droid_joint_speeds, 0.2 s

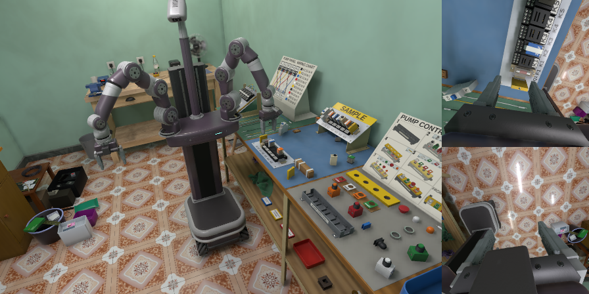R joints 60 8 27 100 0 45 -60, 240 -497 139, 0 0 -100, 0 -100 0, 94. L joints 45 -7 30 130 1 26 137, 224 348 102, 1 0 -100, 5 -100 0, 59. Torso joints 640. Base. Camera 1386 -256 776, -83 22 -51, 31 94 -10

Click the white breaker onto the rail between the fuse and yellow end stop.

[0.00, -0.10, 0.23, -0.14, 0.00, 0.01, 0.00, 0.00, 0.91, 0.23, -0.38, -0.17, -0.01, 0.33, -0.31, 0.00, 0.013, 0.000, 0.000, 0.00]
